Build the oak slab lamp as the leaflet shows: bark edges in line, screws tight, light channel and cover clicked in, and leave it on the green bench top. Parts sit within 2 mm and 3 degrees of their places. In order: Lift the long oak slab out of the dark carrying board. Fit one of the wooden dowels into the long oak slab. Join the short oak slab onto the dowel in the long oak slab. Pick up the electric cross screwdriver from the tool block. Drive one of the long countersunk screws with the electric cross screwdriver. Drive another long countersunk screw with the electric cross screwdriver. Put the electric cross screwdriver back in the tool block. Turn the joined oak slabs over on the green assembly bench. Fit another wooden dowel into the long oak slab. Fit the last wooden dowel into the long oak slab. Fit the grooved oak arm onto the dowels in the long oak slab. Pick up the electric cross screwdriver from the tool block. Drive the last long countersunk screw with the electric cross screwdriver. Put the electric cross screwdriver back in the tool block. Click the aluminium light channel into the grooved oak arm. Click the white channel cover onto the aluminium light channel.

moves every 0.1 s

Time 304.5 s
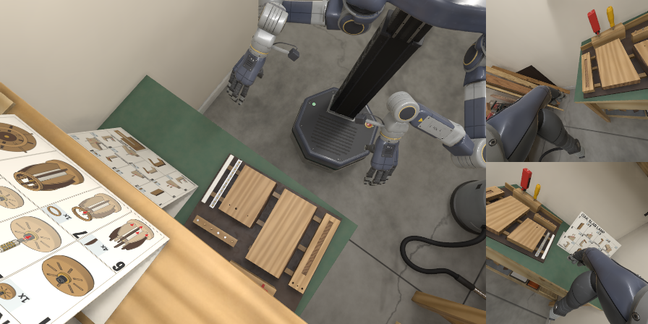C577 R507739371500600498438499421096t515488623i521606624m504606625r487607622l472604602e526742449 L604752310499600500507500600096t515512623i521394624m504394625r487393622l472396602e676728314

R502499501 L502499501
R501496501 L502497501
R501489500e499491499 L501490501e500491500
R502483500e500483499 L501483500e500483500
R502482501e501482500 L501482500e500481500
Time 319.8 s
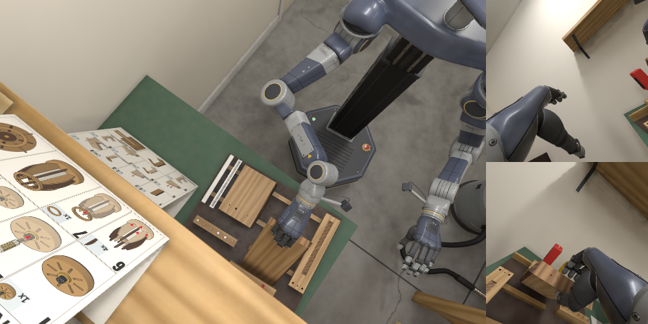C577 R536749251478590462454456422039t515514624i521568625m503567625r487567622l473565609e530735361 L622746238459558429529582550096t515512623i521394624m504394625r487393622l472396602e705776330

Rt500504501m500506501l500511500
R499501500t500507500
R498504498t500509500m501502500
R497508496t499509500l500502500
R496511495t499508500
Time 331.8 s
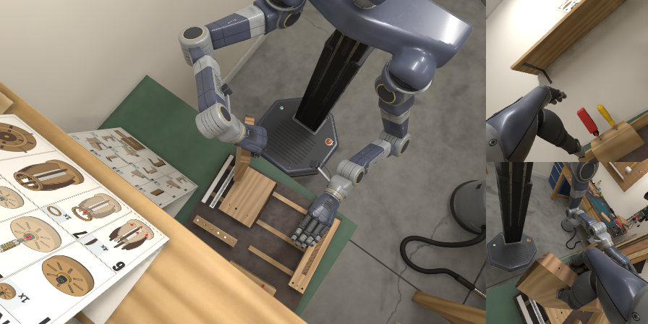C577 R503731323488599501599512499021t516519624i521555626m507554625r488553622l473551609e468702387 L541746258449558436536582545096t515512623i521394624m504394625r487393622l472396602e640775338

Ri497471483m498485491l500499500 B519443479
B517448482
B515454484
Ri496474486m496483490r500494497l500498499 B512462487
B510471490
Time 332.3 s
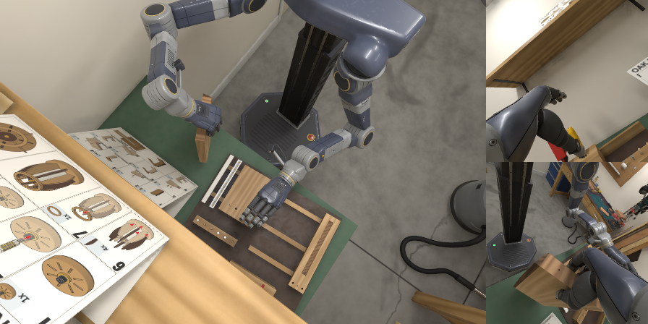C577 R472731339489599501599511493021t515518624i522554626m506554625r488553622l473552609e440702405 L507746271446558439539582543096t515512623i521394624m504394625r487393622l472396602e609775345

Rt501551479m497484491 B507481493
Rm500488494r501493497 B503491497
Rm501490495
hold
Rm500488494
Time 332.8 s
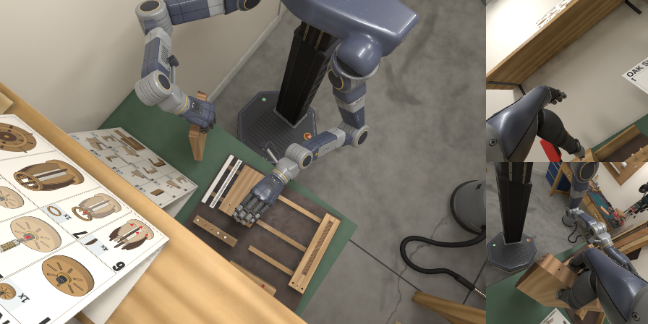C577 R470730340488599502599512492022t515518624i522555626m505554625r488553622l473552609e435702408 L503746272445558440539582542096t515512623i521394624m504394625r487393622l472396602e603775347

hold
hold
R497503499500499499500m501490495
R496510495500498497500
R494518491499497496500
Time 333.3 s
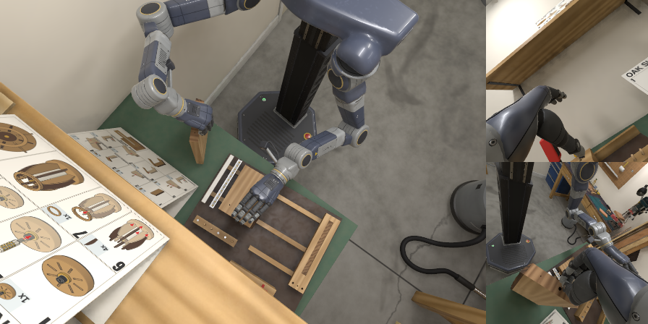C577 R468733338492600501599508494000t510545617i520540620m503550623r488548619l473551608e436704407 L503746273445558440539582542096t515512623i521394624m504394625r487393622l472396602e603775346

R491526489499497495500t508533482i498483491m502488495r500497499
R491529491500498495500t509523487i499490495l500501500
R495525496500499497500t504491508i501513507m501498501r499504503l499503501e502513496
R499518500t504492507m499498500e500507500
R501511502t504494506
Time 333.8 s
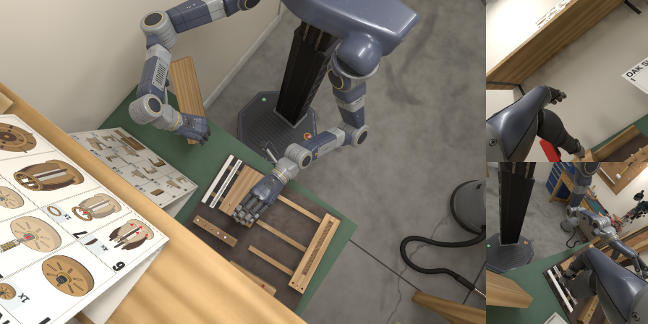C577 R465746335498600501600502496000t511547621i520545624m504553627r488550621l472553609e437712405 L503746272445558440539582542096t515512623i521394624m504394625r487393622l472396602e603775347

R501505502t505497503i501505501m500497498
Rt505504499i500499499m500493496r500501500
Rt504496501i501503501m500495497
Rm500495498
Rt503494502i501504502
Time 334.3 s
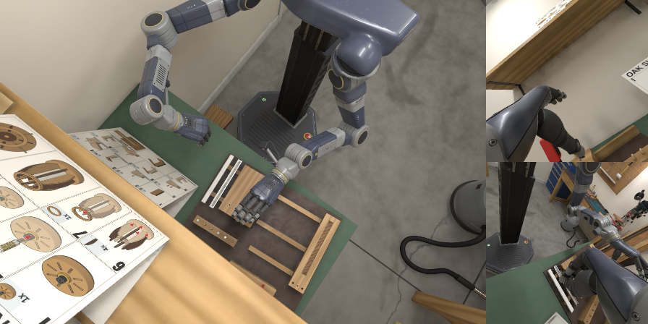C577 R465747335498600500600502496000t511548621i521545624m503554627r488551622l472553609e437712405 L503746272445558440539582542096t515512623i521394624m504394625r487393622l472396602e603775347

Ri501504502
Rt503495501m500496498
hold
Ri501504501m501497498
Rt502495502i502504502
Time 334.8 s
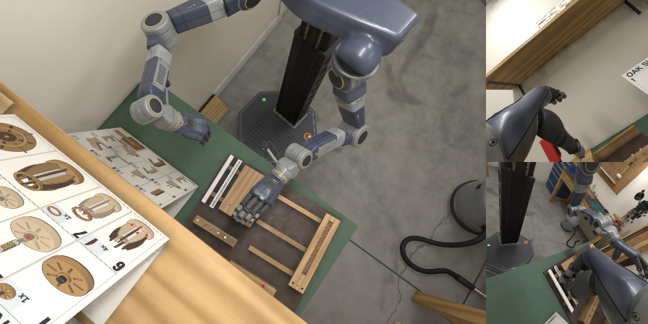C577 R465747335497600500600503496000t511546620i521545624m503553627r488551622l472553609e437712405 L503746272445558440539582542096t515512623i521394624m504394625r487393622l472396602e603775347

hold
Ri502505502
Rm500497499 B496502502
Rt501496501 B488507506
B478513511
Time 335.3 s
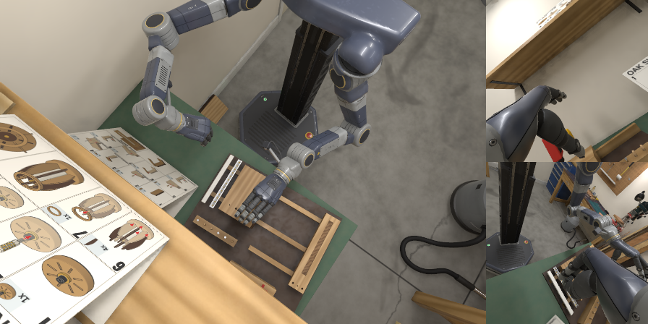C577 R468747335498600500600502498000t512543622i524550626m504552626r488551622l472553609e439712405 L507746273446558439539581543096t515512623i521394624m504394625r487393622l472396602e606775348

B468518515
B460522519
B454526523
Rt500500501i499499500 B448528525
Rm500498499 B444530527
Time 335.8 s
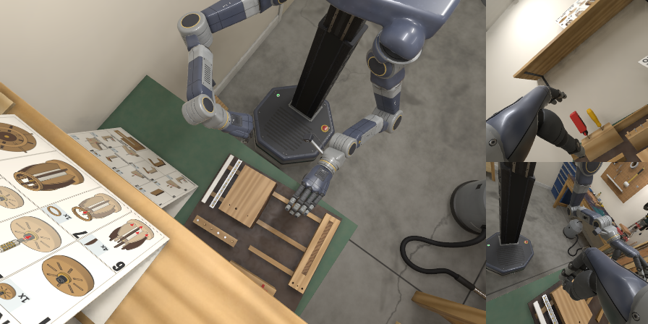C577 R503747338498600500600502506000t512542622i523549625m504551626r488551622l472553609e465712405 L546746279451558435535582546096t515512623i521394624m504394625r487393622l472396602e635775361

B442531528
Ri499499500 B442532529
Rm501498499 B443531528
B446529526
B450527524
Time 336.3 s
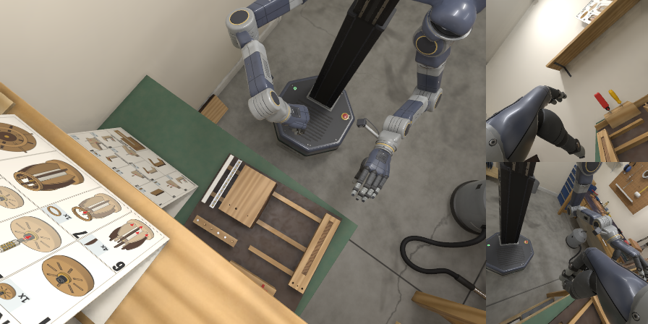C577 R545747345497600500599503516000t512542623i522549625m504551626r488551622l472553609e500712408 L595746291458557430530582549096t515512623i521394624m504394625r487393622l472396602e674775382

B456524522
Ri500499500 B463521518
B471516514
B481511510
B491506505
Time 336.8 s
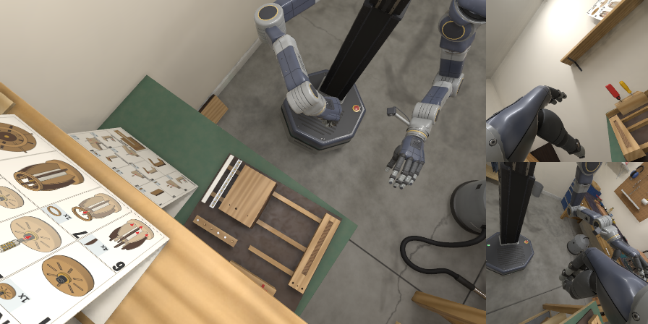C577 R567746351497600500598503522000t512542623i522549625m504551626r488551622l472553609e521712412 L620745300462557428527582551096t515512623i521394624m504394625r487393622l472396602e696775396

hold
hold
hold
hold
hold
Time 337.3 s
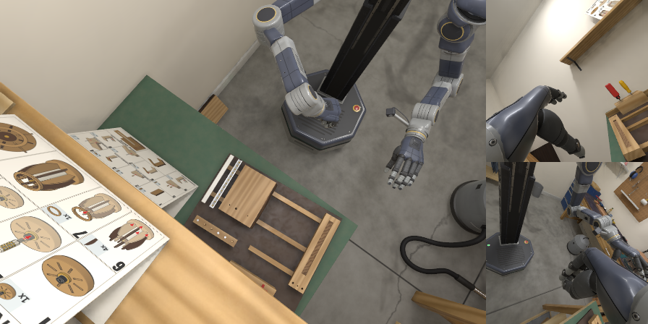C577 R567747351498600500598502522000t512542623i522549625m504551626r488551622l472553609e521712412 L619746300462558428527582551096t515512623i521394624m504394625r487393622l472396602e697775396

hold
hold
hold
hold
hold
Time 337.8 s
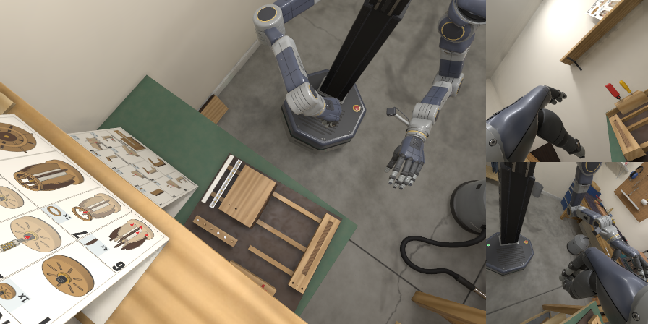C577 R567747350498600500598502522000t512542623i522549625m504551626r488551622l472553609e521712412 L619746300462558428527582551096t515512623i521394624m504394625r487393622l472396602e697775396

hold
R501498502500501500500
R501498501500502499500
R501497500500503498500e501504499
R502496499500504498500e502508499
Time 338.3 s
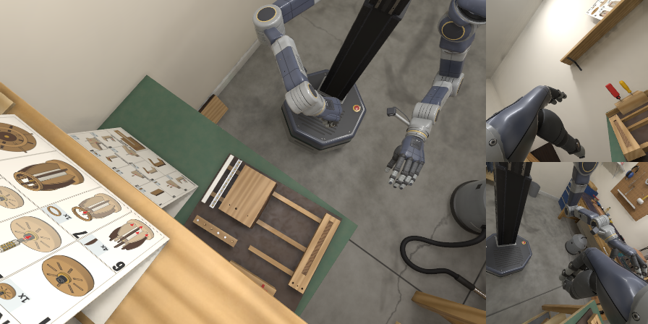C577 R567746350499600500598501518000t512542623i522549625m504551626r488551622l472553609e521713412 L619746300462558428527582551096t515512623i521394624m504394625r487393622l472396602e697775397

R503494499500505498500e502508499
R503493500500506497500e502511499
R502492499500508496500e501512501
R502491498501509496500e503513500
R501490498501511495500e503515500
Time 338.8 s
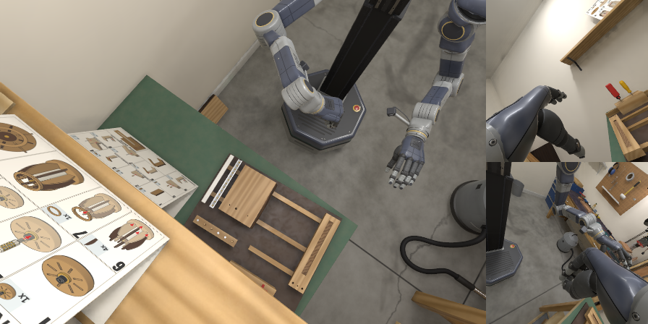C577 R569742349506600501600494504000t512542623i522549625m504551626r488551622l472553609e522719412 L619746300462558428527582551096t515512623i521394624m504394625r487393622l472396602e697775397

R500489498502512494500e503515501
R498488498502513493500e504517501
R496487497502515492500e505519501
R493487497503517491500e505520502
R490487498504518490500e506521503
